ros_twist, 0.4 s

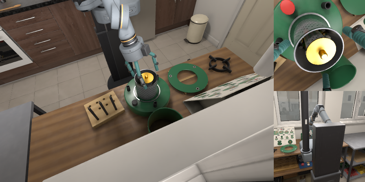R 609 7 179, 23 19 -95, -16 97 16, 128. Base. Camera 1011 -155 687, -56 15 -82, 38 92 -9

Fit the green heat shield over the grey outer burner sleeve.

twist: {linear: {x: -0.002, y: 0.001, z: 0.104}, angular: {x: 0.00, y: 0.00, z: 0.00}}
gripper: {position: 0.128}
cmd_vel: {linear: {x: 0.000, y: 0.000}, angular: {z: 0.000}}
